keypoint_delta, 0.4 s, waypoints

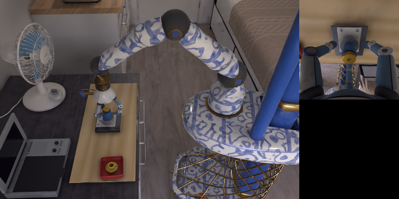R -192 829 795, -1 100 0, 47 1 88, 69, tips 0 -43 147, 37 21 146, -36 22 146. Base. Camera 911, -1 69 73, 100 1 0

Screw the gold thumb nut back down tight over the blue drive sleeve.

R500489500498500495501500504t500499500i501500500m499500500 B500501500
